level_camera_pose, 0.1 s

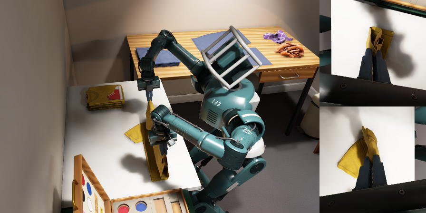R -20 930 1224, 7 100 0, 98 -7 20, 4. L 51 929 851, 11 99 0, -98 10 -20, 4. Base. Camera 1100, 2 63 78, 100 -4 0
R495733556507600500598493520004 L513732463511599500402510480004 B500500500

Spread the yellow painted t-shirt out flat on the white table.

R496734556509600500598491520000 L514733463512599501403512480000
